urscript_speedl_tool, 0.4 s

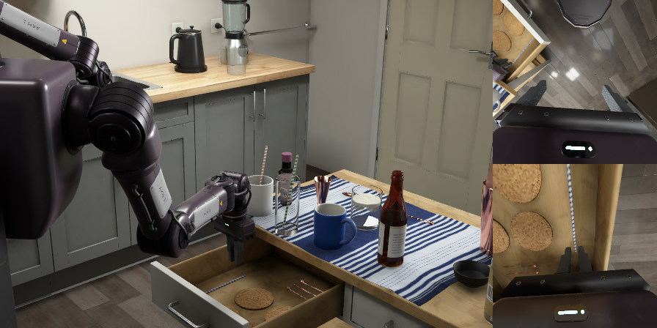R -24 814 1515, 3 100 2, -68 1 74, 13. L -361 533 1504, 0 100 0, -100 0 7, 110. Camera 882, 0 34 94, 100 -1 0

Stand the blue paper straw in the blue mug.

speedl(in_tool([0.001, 0.001, 0.023, 0.00, 0.07, 0.02]), a=5) # right
rq_move(225) # right
speedl(in_tool([0.000, 0.000, 0.000, 0.00, 0.00, 0.00]), a=5) # left
rq_move(0) # left
